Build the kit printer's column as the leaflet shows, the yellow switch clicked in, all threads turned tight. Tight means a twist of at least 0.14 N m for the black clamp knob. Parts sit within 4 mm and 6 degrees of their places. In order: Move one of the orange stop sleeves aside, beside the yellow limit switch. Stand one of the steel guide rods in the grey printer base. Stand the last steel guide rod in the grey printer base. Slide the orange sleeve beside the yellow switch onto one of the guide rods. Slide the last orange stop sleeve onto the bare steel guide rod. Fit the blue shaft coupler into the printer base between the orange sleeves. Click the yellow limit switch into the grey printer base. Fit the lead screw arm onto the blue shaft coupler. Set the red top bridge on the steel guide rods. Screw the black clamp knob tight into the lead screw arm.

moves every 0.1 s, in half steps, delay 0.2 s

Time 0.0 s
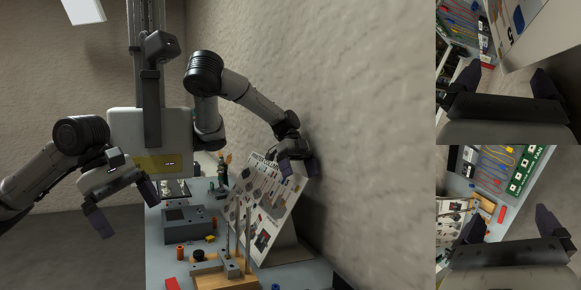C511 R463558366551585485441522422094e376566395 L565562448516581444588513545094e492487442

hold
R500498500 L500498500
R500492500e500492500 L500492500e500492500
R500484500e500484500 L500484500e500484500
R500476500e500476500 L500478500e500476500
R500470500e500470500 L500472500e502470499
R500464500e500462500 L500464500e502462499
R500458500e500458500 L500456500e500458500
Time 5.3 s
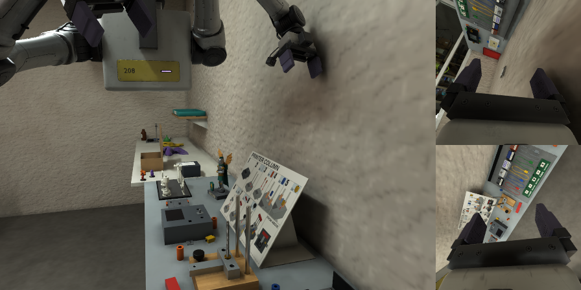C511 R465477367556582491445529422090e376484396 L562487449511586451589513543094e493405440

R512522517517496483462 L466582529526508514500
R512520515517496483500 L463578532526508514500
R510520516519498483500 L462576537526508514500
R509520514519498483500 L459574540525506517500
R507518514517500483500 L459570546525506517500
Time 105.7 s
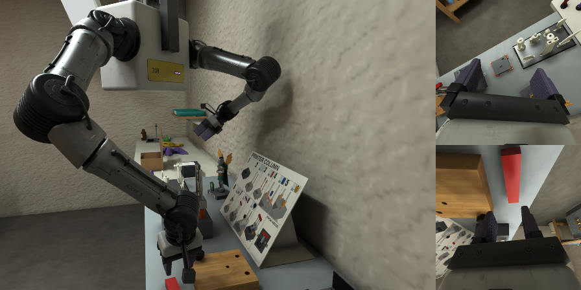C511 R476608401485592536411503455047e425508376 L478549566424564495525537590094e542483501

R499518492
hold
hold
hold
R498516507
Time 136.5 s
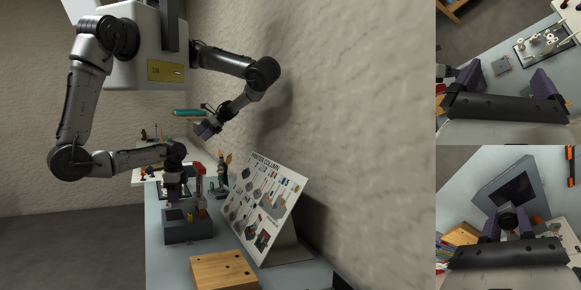C511 R462596483500600501521499598032e397547433 L478549566424564495525537590094e542483501

R500500500498608501500
R500500500498610501500
R500502500498608501500e471486597
R500502500498602501500
R500502500499592503510
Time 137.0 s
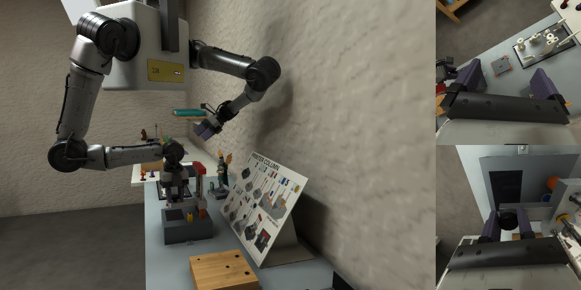C511 R462596483501600501591499541032e384546456 L478549567424564495525537590094e542483501

R501500502501556502509
R500500500
R499500498498502501500
R500500500498494501500e502504487
R501500504500458500500e507512453
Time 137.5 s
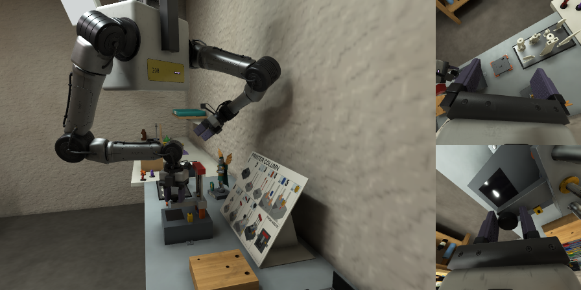C511 R462596483500600500598500478042e381542474 L478549566424564495525537590094e542483501

R502500499500422500500
R501500497500400500500
R500500500501392502500e531518396
R500500500501390502500
R500500500500392500500
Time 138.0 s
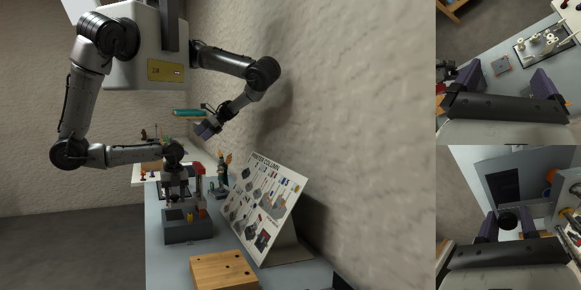C511 R462596483500600500593500538041e383545460 L478549567424564495525537590094e542483502

R498500501502392499500
R500500500503390501500e554498413
R502500499501390502500
R502500499500392500500
R498500501500392500500
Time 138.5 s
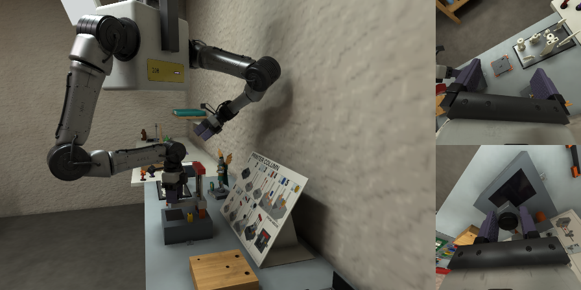C511 R462596483500600500514500599041e395547435 L478549566424564495525537590094e542483502

R500500500501390502500
R502500499501390502500
R500500500502392499500e569482448
R498500501502392499500
R502500499500390500500
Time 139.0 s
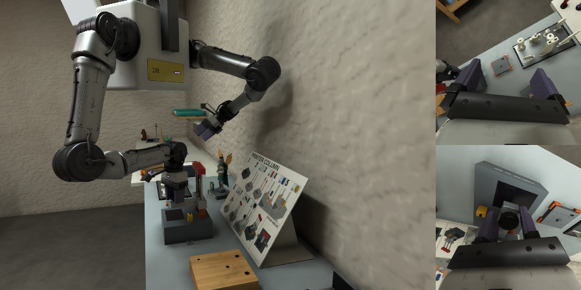C511 R462596483500600500422500563041e412544419 L478549566424564495525537590094e542483502

R503500501501390502500
R501500502501392502500
R500498500500392500500
R500498500500392500500
R500500500500396500500
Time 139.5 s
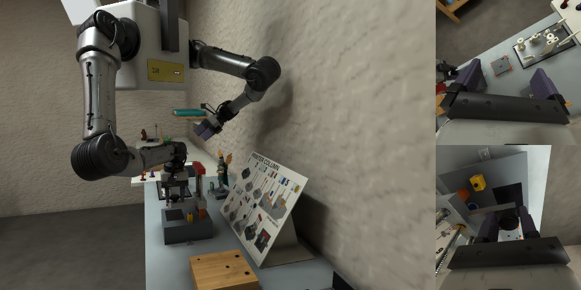C511 R462596483500600500406500465041e431538408 L478549566424564495525537590094e542483502

R500500500500408500500
R500500500501444502500
hold
R500500500500498500500
R500500500500500500486
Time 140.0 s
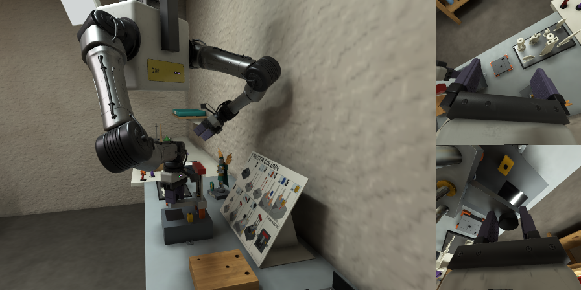C511 R462596483500600500456500410041e447531405 L479549566424564495525537590094e542483502

R500500500
hold
hold
hold
hold
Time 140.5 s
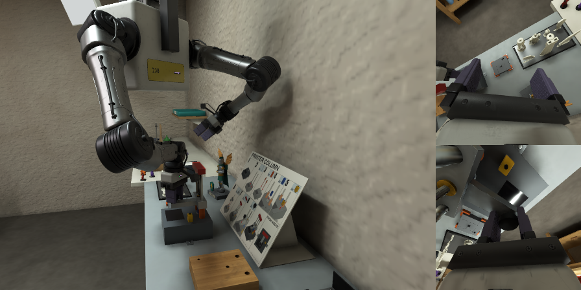C511 R462596483500600500456500410032e448531405 L478549566424564495525537590094e542483502

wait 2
R500500500500542500500
R500500500500582500500
R498500501500602500500
R500500500500606500500
R500502500497608499500
R500502500497610499500e435524527
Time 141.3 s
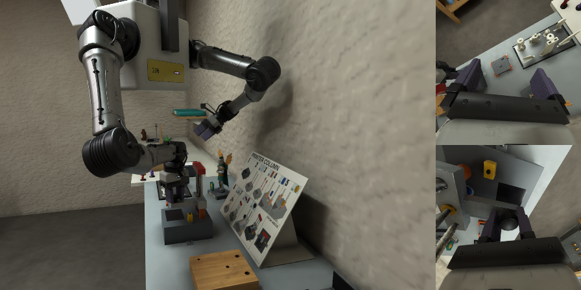C511 R462596483499600501418500443032e437536406 L478549566424564495525537590094e542483501

R500500500500610500500
R500500500500610500500
R500502500500610500500
R501500502500608500500
R503500501498608501500
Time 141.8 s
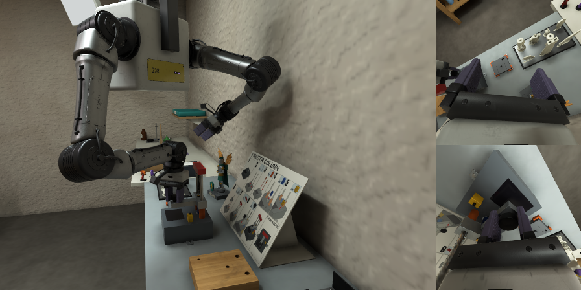C511 R462596483500600501409499542032e418542414 L478549566424564495525537590094e542483501

R503500501498610501500
R502502499497610499500
R502502499497608499500e445508562
R502502499497608499500
R502500499497610499500
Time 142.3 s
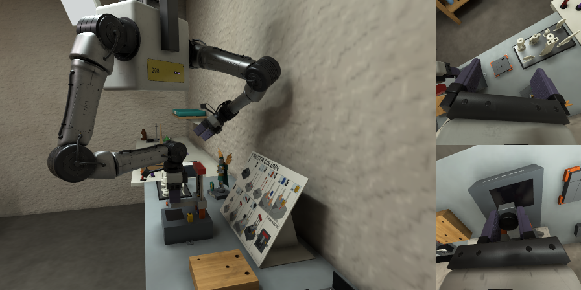C511 R461596483499600501490499599032e400546429 L478549566424564495525537590094e542483501

R501500502498610501500
R501500502498610501500e459496589
R500502500498610501500
R500502500498608501500
R500502500498602501500e477484597
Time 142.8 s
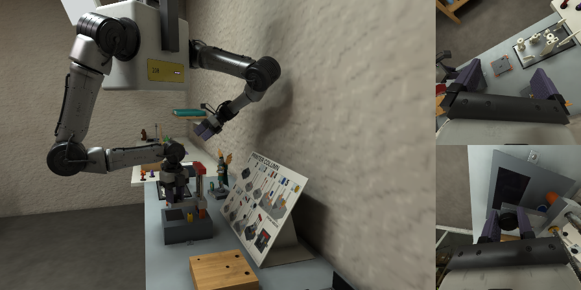C511 R462596483500600501580499559032e387546450 L478549566424564495525537590094e542483501

R500502500499592503510
R500500500501556502509
hold
R499500498
hold
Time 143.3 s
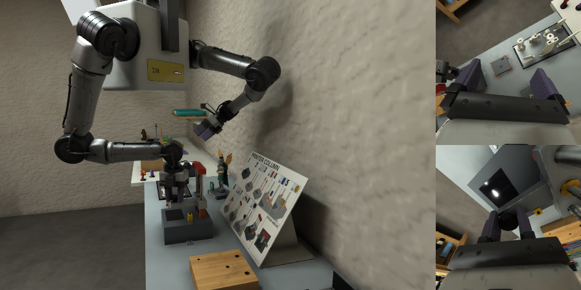C511 R462596483501600500598500479032e381542473 L478549567424564495525537590094e542483501

hold
R500500500500494500500
R501500502500460500500
R503500501500422500500e515518421
R501500497500402500500
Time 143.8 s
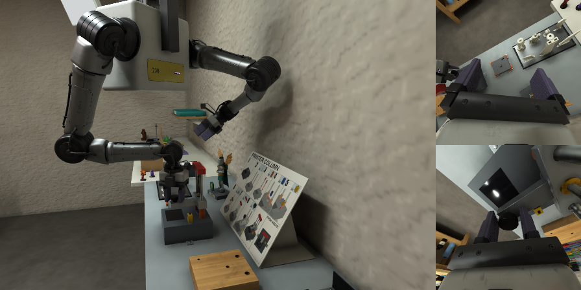C511 R462597483500600500598500480041e381542473 L478549566424564495525537590094e542483501

R499500498500394500500
R500500500500390500500e539512399
R500500500500390500500
R499500498500390500500
R500500500501390502500
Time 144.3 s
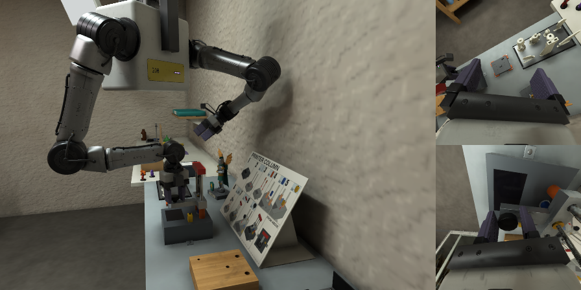C511 R462596483500600500577500564041e387547449 L478549567424564495525537590094e542483502

R502500499501392502500e559496422
R500500500502392499500
R500500500502390499500
R500500500501390502500
R503500501500392500500
